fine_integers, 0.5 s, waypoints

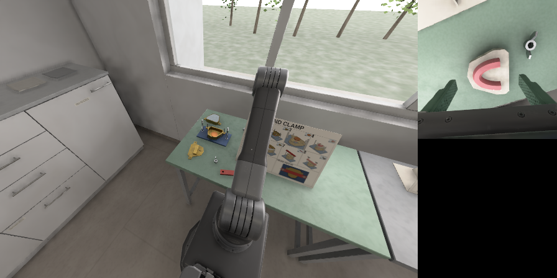R 728 14 915, 0 0 -100, 27 96 0, 104. Base. Camera -94 34 1564, 62 29 -73, 42 -91 0
72809,1447,91539,4294,31074,-29,10398,0,0,0

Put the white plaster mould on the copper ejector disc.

72792,1515,88557,4302,31128,81,10398,21,-17,5
